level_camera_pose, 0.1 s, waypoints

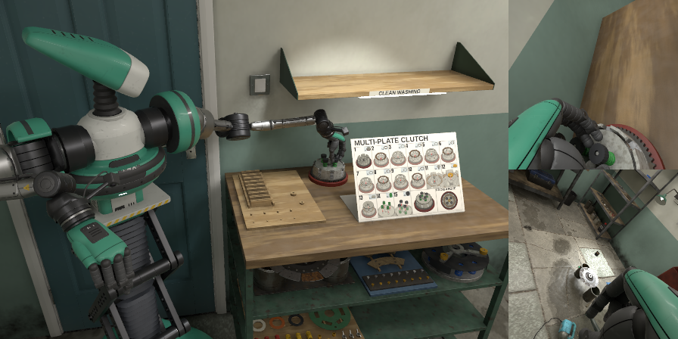R -252 523 566, 10 99 -9, 80 -13 -58, 5, tips 15 32 125, 16 61 126, 7 43 74, -10 40 66, -21 39 59. L 344 698 1517, -1 100 1, -72 0 -69, 28, tips 15 -25 125, 24 -68 126, 6 -68 125, -10 -40 66, -22 -39 60. Base. Camera 801, 0 44 90, 100 0 0
R437631392510599491580487442005t500500500i500500500m500500500r500500500l500500500 L586675629499600501428500431028t500500500i500500500m500500500r500500500l500500500 B500500500

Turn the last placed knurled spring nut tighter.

R437631392511599492581486442005i501500500 L586675629499600500429500430017t500494500i500506500m500505500r500500498
